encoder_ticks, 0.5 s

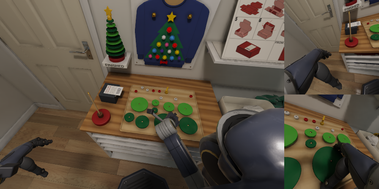R joints 1 -22 -6 121 -35 -76 74, 341 -272 18, 18 6 -98, 42 -91 3, 96, tips 15 -27 114, 21 118 117, 4 113 123, -13 109 121, -28 103 103. L joints -63 -45 90 134 61 -81 14, 331 271 167, 0 -26 -97, -100 0 0, 96, tips 15 12 123, 21 -106 124, 4 -106 125, -13 -107 122, -28 -104 102. Torso joints 619. Base. Head -22 50. Camera 102 -28 656, 60 -24 -77, -37 -93 0
2062,1798,1975,3424,1645,1178,2894,96,15,-27,114,21,118,117,4,113,123,-13,109,121,-28,103,103,1330,1541,3066,3575,2742,1130,2206,96,15,12,123,21,-106,124,4,-106,125,-13,-107,122,-28,-104,102,619,0,0,2048,1798,2617

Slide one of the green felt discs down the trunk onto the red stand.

2063,1807,1972,3448,1656,1147,2876,96,15,-22,116,21,113,119,4,107,124,-13,110,120,-28,104,102,1331,1541,3067,3574,2744,1130,2205,96,15,12,123,21,-106,124,4,-106,125,-13,-107,122,-28,-104,102,619,0,0,2048,1798,2617
